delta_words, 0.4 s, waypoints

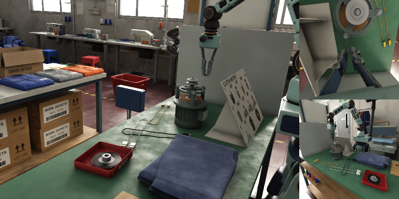R 299 258 1308, 0 100 1, -93 0 36, 12. Base. Camera 520, 1 31 95, 100 -5 0

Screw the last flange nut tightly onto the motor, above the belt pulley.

R left 64 up 34 near 59 ccw 4 close 12 B500500500
